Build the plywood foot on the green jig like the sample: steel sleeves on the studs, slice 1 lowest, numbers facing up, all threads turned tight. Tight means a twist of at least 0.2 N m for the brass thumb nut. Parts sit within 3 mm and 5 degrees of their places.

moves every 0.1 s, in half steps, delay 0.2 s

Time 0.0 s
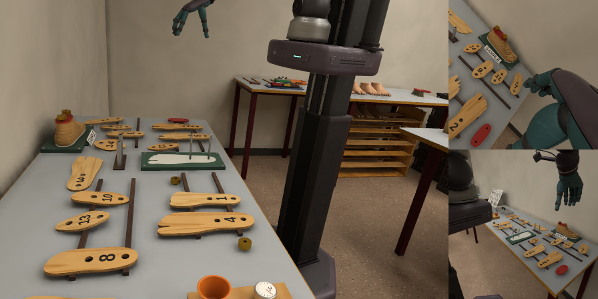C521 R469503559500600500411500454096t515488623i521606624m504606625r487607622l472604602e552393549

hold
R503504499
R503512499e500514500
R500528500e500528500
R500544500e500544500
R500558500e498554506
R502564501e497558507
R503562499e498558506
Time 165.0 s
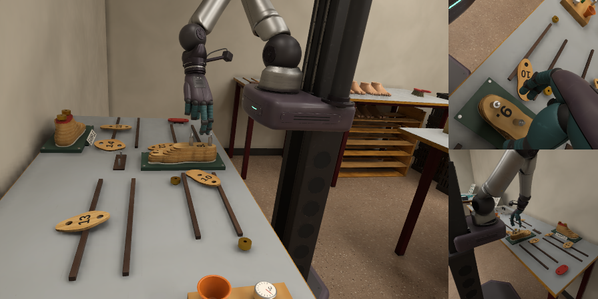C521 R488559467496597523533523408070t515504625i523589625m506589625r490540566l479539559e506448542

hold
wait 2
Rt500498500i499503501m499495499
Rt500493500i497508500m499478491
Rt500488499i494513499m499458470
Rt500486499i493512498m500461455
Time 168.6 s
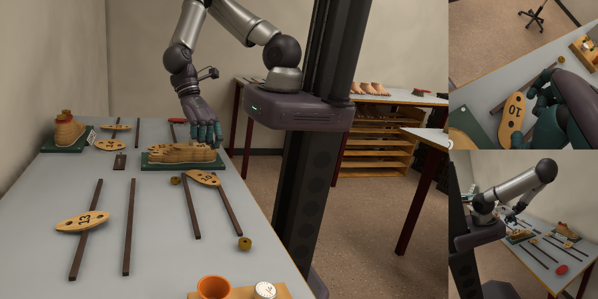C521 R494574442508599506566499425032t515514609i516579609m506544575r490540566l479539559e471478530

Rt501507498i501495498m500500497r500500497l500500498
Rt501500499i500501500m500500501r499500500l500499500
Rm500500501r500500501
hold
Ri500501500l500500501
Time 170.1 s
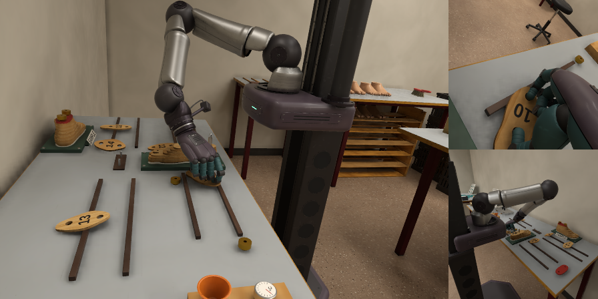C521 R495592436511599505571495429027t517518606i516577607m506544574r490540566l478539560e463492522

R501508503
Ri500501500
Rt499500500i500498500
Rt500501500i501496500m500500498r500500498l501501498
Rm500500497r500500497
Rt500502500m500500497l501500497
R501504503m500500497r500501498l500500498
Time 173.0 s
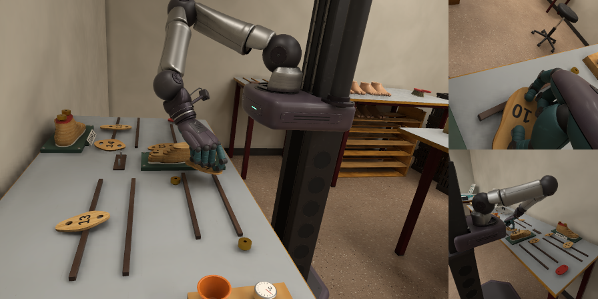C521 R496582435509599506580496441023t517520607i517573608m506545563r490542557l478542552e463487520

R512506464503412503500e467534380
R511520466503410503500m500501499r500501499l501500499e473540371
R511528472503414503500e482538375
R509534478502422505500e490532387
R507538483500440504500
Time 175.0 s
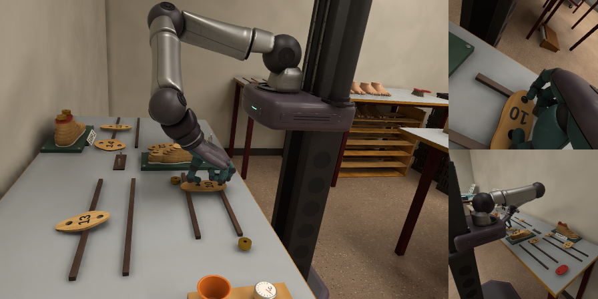C521 R498587425497599510598501522028t516517607i516577608m506544574r490541564l478539557e457495487

R500452506483500495500
hold
Rl501500501
R502494501
hold
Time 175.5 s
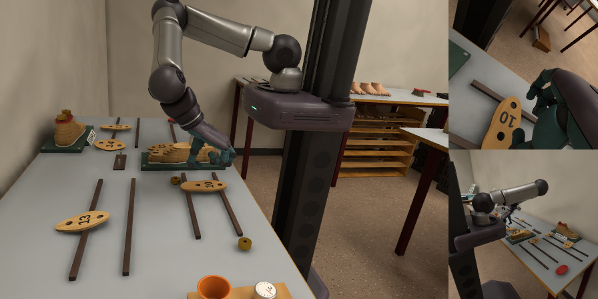C521 R497579426500600500597500522028t516517607i516577608m506544574r490541566l478539559e458491494

hold
hold
hold
hold
R503498503
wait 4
Rt501498504i500503506m500500505
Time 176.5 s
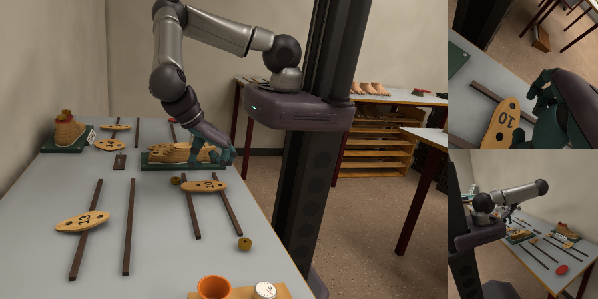C521 R498579426500600500597500522028t516517607i516577608m506544574r490541566l479540560e458491495

Rt502491512i501512514m499505523
Rt502481516i502522516m499528544
Rt498475512i504523509m500552544
Rt500480505i505512503m501555527
Rt498489500i506505500m501538508
Rt499496499i504502500m501518500
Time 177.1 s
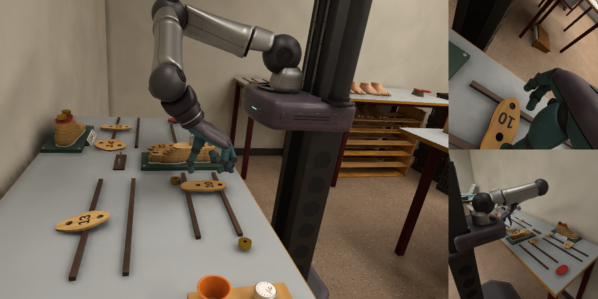C521 R498579426500600500597500522090t516492624i520604624m505589625r490541566l479540560e458491495

hold
R501500503500504500500t499506501i501493501m500494500e498506510
R499500502500518500500t499512501i500488501m500488500e499504523
R499500502500536500500t500513501i500487500m500488500
R499498502500556500500t500512500i500489500m500488500
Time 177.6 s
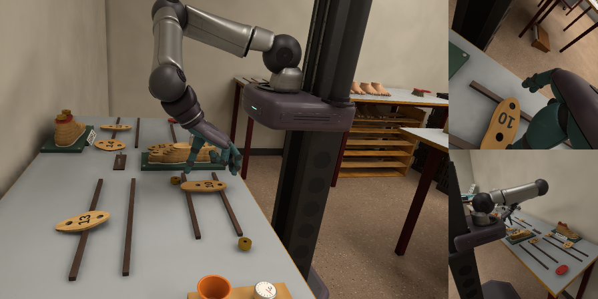C521 R498579426500600500598500520090t515494624i524598626m506600625r490541566l479540560e458492496

R499498502500572500500t500504500i500499500m500498500r500500499
R499498502498584499500t500511501i500495501m500493500r500500497l500500498
R499500502498590499500t500503500i500499500m500499500r500499500l500499500
R499498502498592499500t500510500i500494500m500495500r500500499l500500499e525462574
R499498502500594500500t500498499i500499499m500499500r500500501l500500501
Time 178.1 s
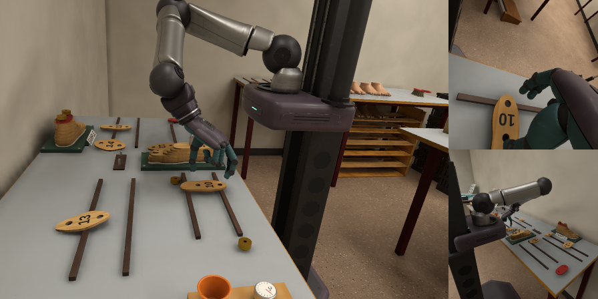C521 R497579426500600500596500472064t515508625i524588626m506588625r490540565l479539559e460488508

R499498502500594500500t500504500i500499500m500495500
R499498502500594500500t500496500i500501500m501500500
R499498502497590501500t500497500m500501500
R499498502497584501500m500502500
R497500501497570501500
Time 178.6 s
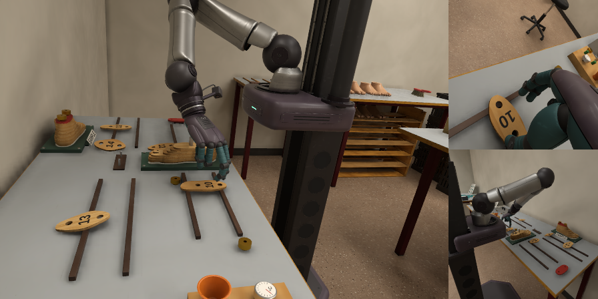C521 R497579426500600501560501420063t515509625i524587626m507586625r490540566l478539559e467474515

R493500502498554499500
R493500502500534500500
R495498502500518500500
hold
hold
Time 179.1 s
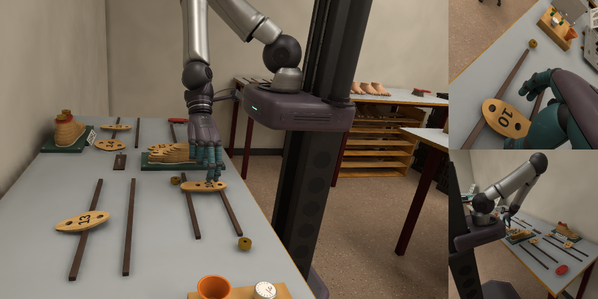C521 R496579426500600500528500404065t515507624i524587626m506587625r490540566l478539559e473460507

hold
R502512501
R502526501499502502500
R502542501
R502548501t500505500i500496500m500495500
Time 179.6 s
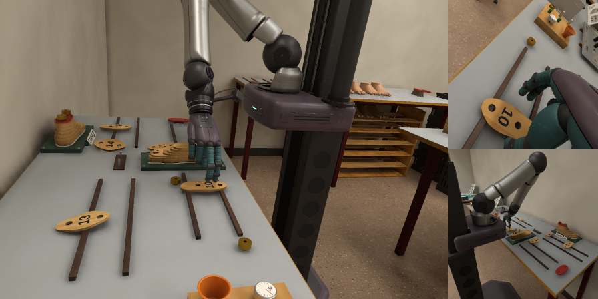C521 R496580426500600500527500404065t515507624i524587626m506587625r490540566l478539559e473460506

R502544501
R501534503t500505500i500496500m500495500
R501522503t500504500i500495500m500495500
Rt500504500i500495500m500495500
Rt500504500i500495500m500495500
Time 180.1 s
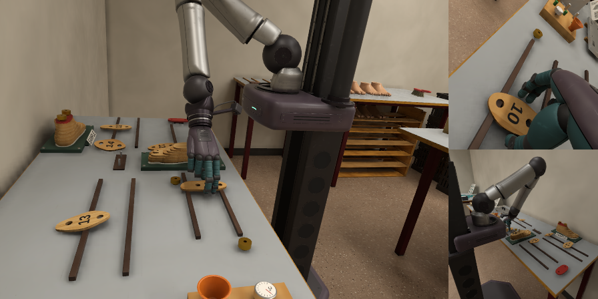C521 R496589426500600500526500404054t515512624i524582626m506581625r490540566l478539559e469465500

Rt500504500i500495500m500495500
Rt500499500i500494500m500499500
Rt500504500i500498500m500498500
Rt501511499i500497499m500496499r500500498l501500498
Rt501519497i499494499m500493498r500500497
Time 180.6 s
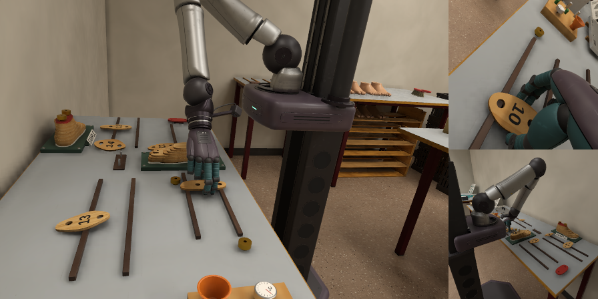C521 R496589426500600500526500404048t515513625i524576626m506577626r490540566l478539559e469465499

R500484504t501518497i499493499m500492498l501500497
R499460508502500501500t501519497i499490499m500490498r500500497
R497430525504500500500t501518497i499489498r500500497l501500498
R492408548510500502500m500490497l500500498
R489396573514500503500r500500497l500500498
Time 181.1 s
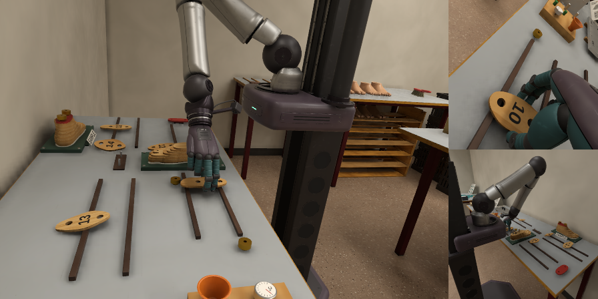C521 R495584427500600501526501403045t515516624i524577626m506576626r490540562l479539556e471462503

R484392590517500505500
R483398605520500504500i499491499r500501497l500501498
R481412619523500502500
R479436627523500502500
R479468631521500502500m499491498r500501498l500501498
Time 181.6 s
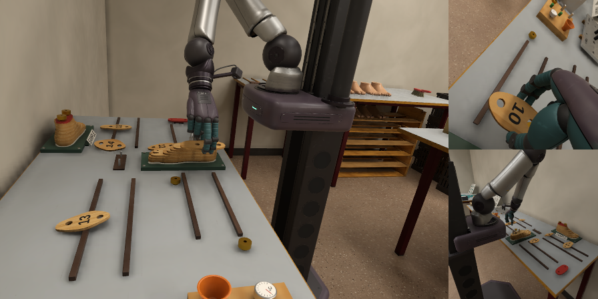C521 R492564444497599512526513404045t515516624i524576625m507576625r490541558l479540553e492449528

R481500615516500502500
R486530587512500502500
R492538553r499501499
hold
R500514511
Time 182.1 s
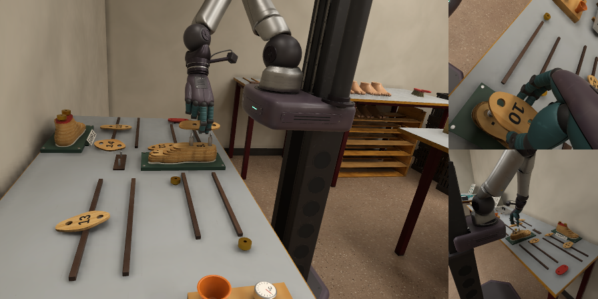C521 R488563466495597522525523406045t515516624i523576626m506576625r490542556l478541551e504448540

hold
hold
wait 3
R501500498
hold
hold
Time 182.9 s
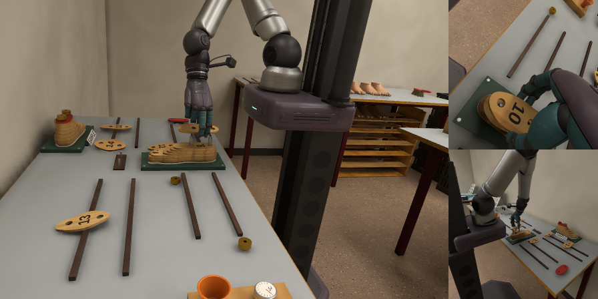C521 R488565467495597523525524406045t515516624i523576626m506576625r490542556l478541551e503448540

R500498500
hold
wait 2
R499506497501498498500
R496514494501496498500
R496522494
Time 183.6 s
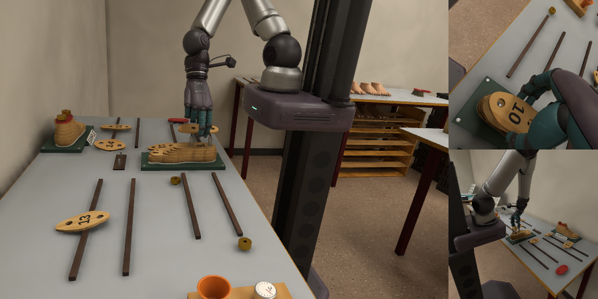C521 R488565467495597523525524406045t515516624i523576626m506576625r490542556l478541551e503448540

R497526497
R501524498
R503520499
R502512501
R502508501
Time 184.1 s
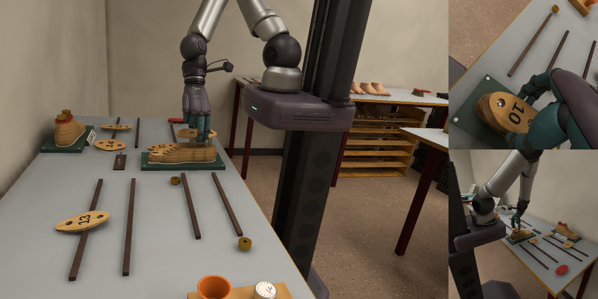C521 R487570466496597523527524407045t515516624i523576626m506576625r490542556l478541551e497451537

R501504503
R500504504
R500502506496500499500
R500502506493500497500
R502500507483500495500
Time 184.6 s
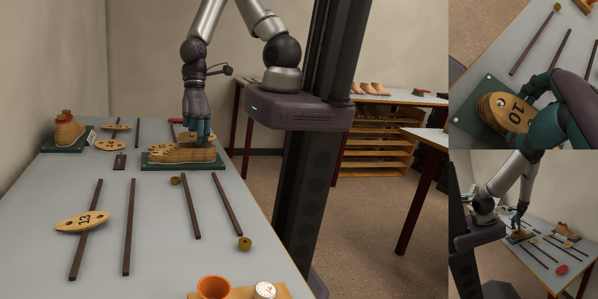C521 R487571466496597523527524407045t515516624i523576626m506576625r490542556l478541551e497452538

R502502507474500494500
R500504506468500494500
R500508504470500495500t500518497r500501500
R499506504478500496500
hold
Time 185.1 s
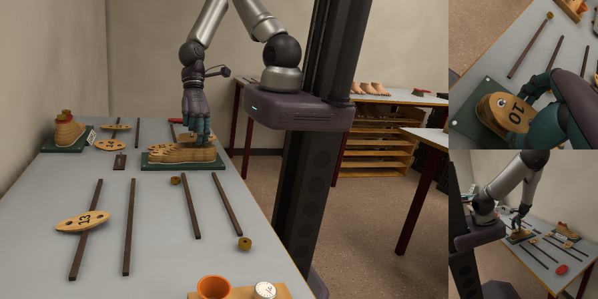C521 R487572467499600509528509404045t515516624i523576626m506576625r490542556l478541551e500464553

hold
R503500499
hold
hold
hold
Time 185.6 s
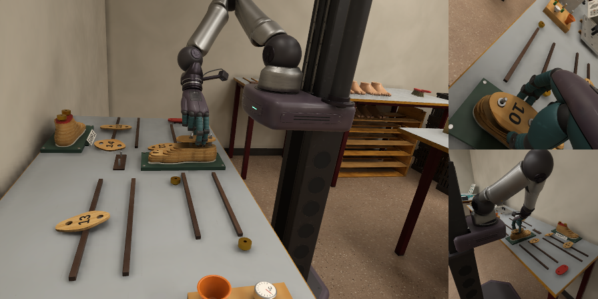C521 R487573467501600502528502404045t514516624i523576626m506576625r490543556l478541551e501468557

R502514501497502501500
R502526501496502500500t501514498i500493499m500493499
R502526501496502500500t500505500i500498500m500498500
Rt500499500i500501500m500501500
Rt500497500i500503500m500503500
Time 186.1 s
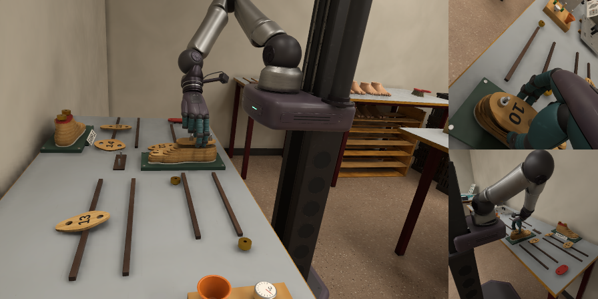C521 R487576467501600500527500404046t514515624i524577626m506576626r490543556l478541551e500471558

R503502499t500495500i500505500m500505500
Rt500495500i500507500m500507500r500498503l500500503
Rt501497500i500504500m500504500r500498506l500499503
Rr500499505l501498506
Rt501501500r500500503l500499503
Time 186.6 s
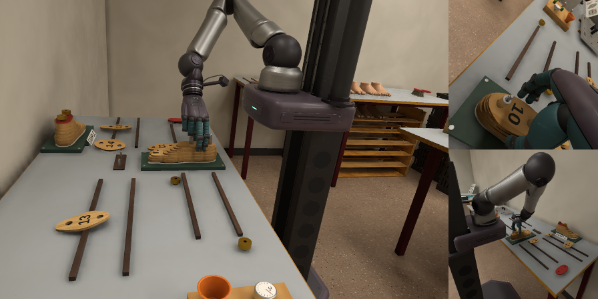C521 R487577466501600500527500404059t514510625i524584626m506583626r490541559l478541553e499471558

Rr500500502l500500503
Rr500500502l500500502
Rr500500502
Rr500500502
Rr500500502l501500501
hold
R499482502t500499500r500499501l501500501
R499452502r500499501
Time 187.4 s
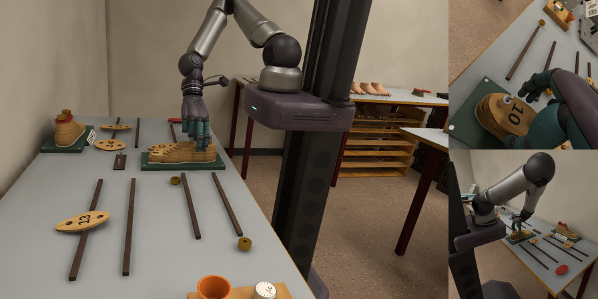C521 R487577466501600500527500404058t515510625i524584626m506583626r490541565l479540559e499471558

R482424514
R453408531e568484531
R419420554500502500500
R390446573
R372472585
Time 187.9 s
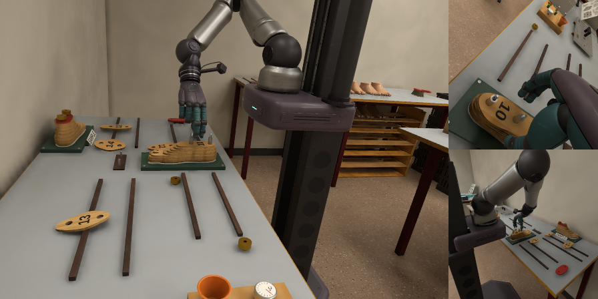C521 R481564470500600500527500404059t515510624i524584626m506583626r490540566l479540559e509468562

R364490591500502500500
R360498594500502500500
R360500594
R360500594502502501500
R360500594
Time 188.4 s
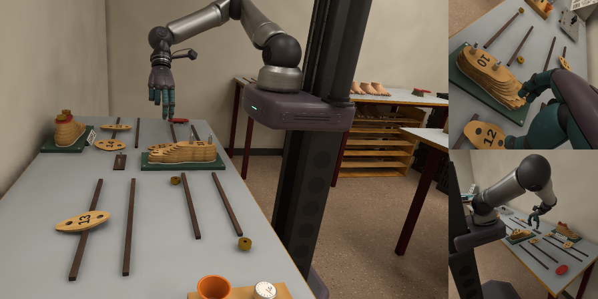C521 R454561488500600499526499403059t515510624i524584626m506583626r490540566l479540559e507477565

R361498592502502501500e439550485
R361500592
R363508593502504501500
R366524591
R373548584
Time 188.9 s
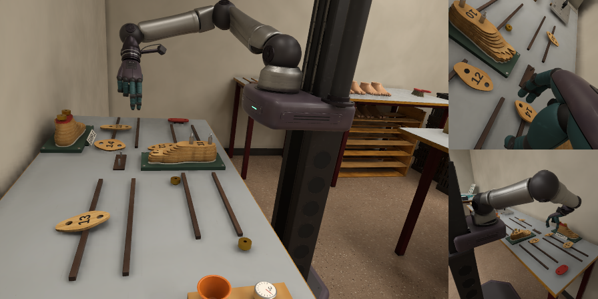C521 R426561507501600499524499403059t515510624i524584626m506583626r490540566l479540559e495487562

R387572576
R407586563
R431586546
R454568529
hold
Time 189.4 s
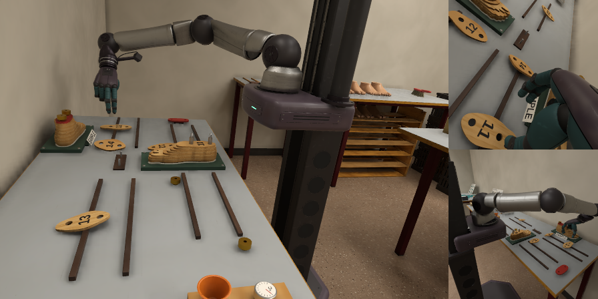C521 R403574521501600499523499403059t515510624i524584626m506583626r490540566l479540559e478502551

R491518507
R499504502
hold
hold
hold
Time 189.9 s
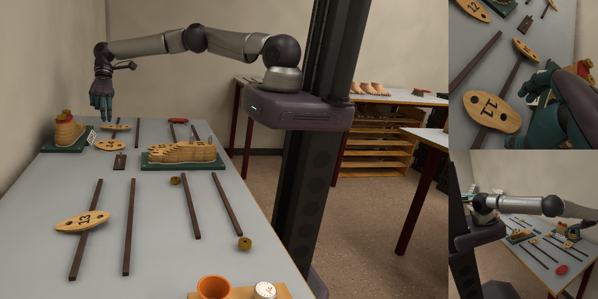C521 R400579524500600500523500403059t515510624i524584626m506583626r490540566l479540559e475507548

hold
hold
R501496496
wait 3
R503498499
hold
R503500499
R503512499
R503526499
R503540499
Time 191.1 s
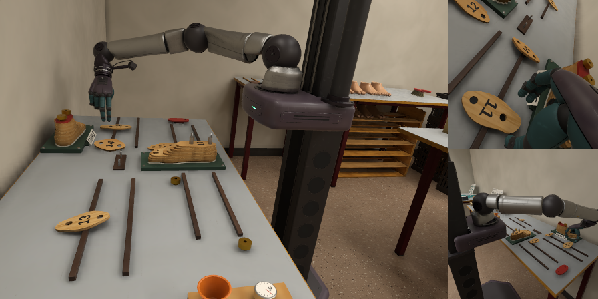C521 R400579523500600500523500403059t515510624i524584626m506583626r490540566l479540559e475507548

R502546501t500505500i500495500m500495500
R502542501502502501500
R504536501m500494500
Rt500504500i500495500m500494500
R503510499t500504500i500495500m500494500
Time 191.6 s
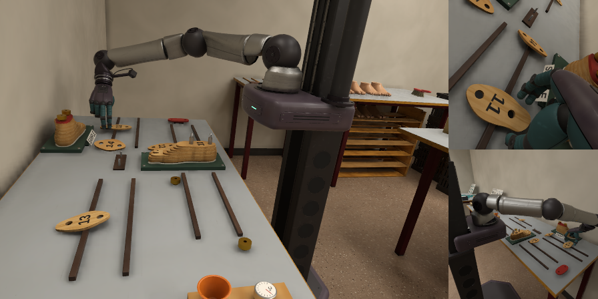C521 R400588523500600501523500403050t515514625i524579626m506579626r490540566l479540559e474511547

Rt500504500i500494500m500494500
Rt500504500i500494500m500494500
Rt500504500i500494500m500494500
Rt500499500i500499500m500494500
Rt500504499i500497499m500498499
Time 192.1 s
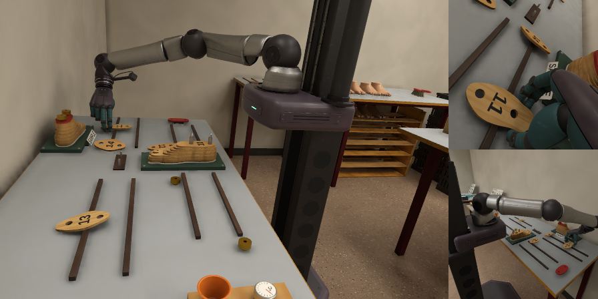C521 R400589524500600501522501403038t515517625i524572626m506570626r490540566l479540559e474512547

Rt501512498i499494499m500496498r500500498l500500499
R506482496t501519497i499491498m500494497r500500497l500500497e508498507
R511456494t501520496i499491498m500492497
R524426482501500503500i499490498m500491497r500500497
R545400466503500503500r500500497l501501498
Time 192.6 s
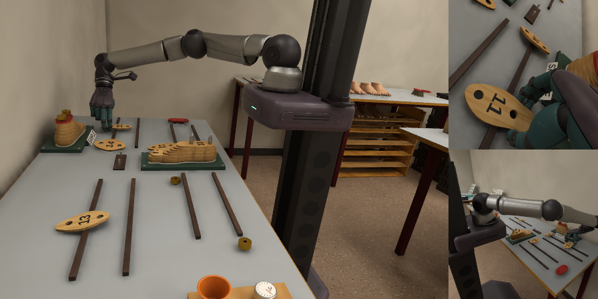C521 R401587523500600501522501403036t515519624i524571626m506569625r490540563l479540557e475511548

R567388449506500502500l501501498
R587384437507500503500r500500497l501501498
R599396427509500504500l500500498
R612414417509502504500r500501497l500500498
R624440409510502502500e575408523
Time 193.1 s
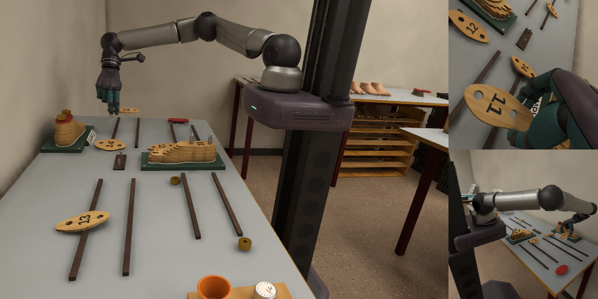C521 R413567514498600505522505403035t515519624i524571626m506568625r490540560l479541554e487491557

R632464403510502502500r500501498l500501498
R635482400509500504500
R636494398509500504500
R636498398509500504500t502519496r500501499
R638500399509502504500
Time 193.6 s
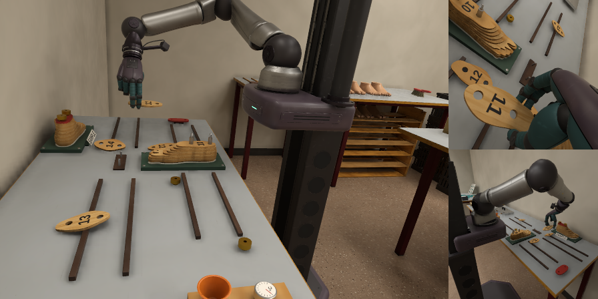C521 R437559496495599512521513403035t515519624i524571626m506569625r490541557l478541551e500473559

R637500401509502504500
R637500401509502504500r499502499
R635504402509500504500e508426441
R629508406507500503500
R610522421506500500500
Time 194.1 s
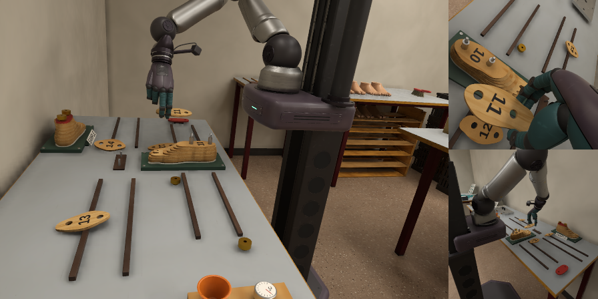C521 R464559476492598520519521404035t515519624i524571626m506568625r490543556l478542551e505457551

R583536442
R552540465
R528528483
hold
R505504498
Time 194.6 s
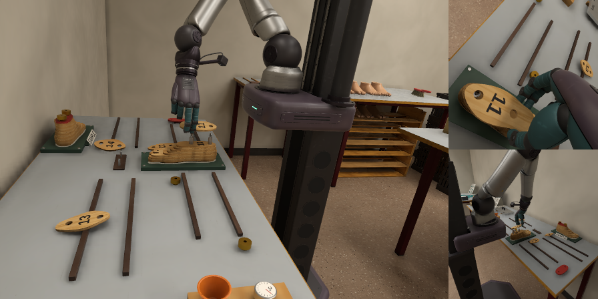C521 R480565464492597523519524405035t515519624i524571626m506568625r490543556l478542551e501449539

hold
hold
R497506497501502496500
R494514493502504490500
R494522493
R495526496
